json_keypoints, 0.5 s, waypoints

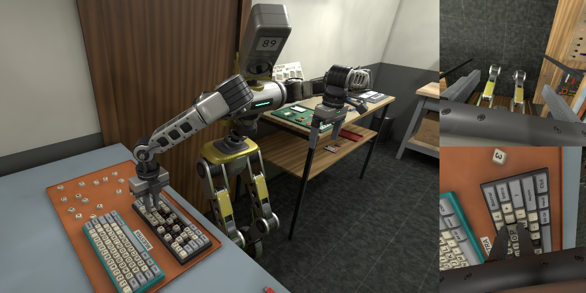R 185 -509 46, 0 0 -100, -12 99 0, 17. L 398 13 243, 0 0 -100, 0 -100 0, 110. Base. Camera 822 -720 619, -71 52 -47, 57 82 4
{"right": {"points": [185.0, -509.6, 165.8, 187.7, -527.6, 45.7, 183.2, -491.0, 45.8]}, "left": {"points": [398.3, 13.6, 363.0, 398.5, -51.5, 243.1, 398.3, 78.5, 243.0]}, "base": [0.0, 0.0, 0.000]}

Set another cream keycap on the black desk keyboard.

{"right": {"points": [184.7, -509.9, 164.8, 188.4, -535.5, 44.8, 182.1, -484.0, 44.8]}, "left": {"points": [398.6, 13.5, 362.9, 398.8, -51.7, 243.0, 398.5, 78.3, 242.8]}, "base": [0.2, 0.0, 0.000]}
